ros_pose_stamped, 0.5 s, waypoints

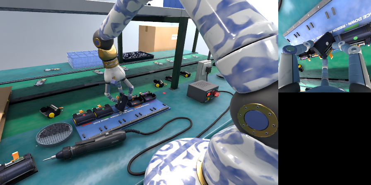R 549 -34 85, -6 -23 -97, 87 46 -17, 59, tips 0 -41 146, 27 16 145, -35 22 147. Base. Camera 41 283 399, 69 -57 -44, -63 -78 3
pose: {position: {x: 0.5488, y: -0.0344, z: 0.0847}, orientation: {x: 0.507, y: 0.853, z: -0.118, w: 0.032}}
gripper: {position: 0.0594}
thumb: {thumb_x: 0.0000, thumb_y: -0.0410, thumb_z: 0.1464}
index: {index_x: 0.0267, index_y: 0.0156, index_z: 0.1451}
middle: {middle_x: -0.0350, middle_y: 0.0217, middle_z: 0.1467}
base: {forward: 0.0000, left: 0.0000, turn_left: 0.000}

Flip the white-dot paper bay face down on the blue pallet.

pose: {position: {x: 0.5676, y: -0.0497, z: 0.0729}, orientation: {x: 0.511, y: 0.858, z: 0.044, w: -0.034}}
gripper: {position: 0.0443}
thumb: {thumb_x: 0.0000, thumb_y: -0.0350, thumb_z: 0.1453}
index: {index_x: 0.0266, index_y: 0.0156, index_z: 0.1451}
middle: {middle_x: -0.0290, middle_y: 0.0143, middle_z: 0.1451}
base: {forward: 0.0001, left: 0.0000, turn_left: 0.000}
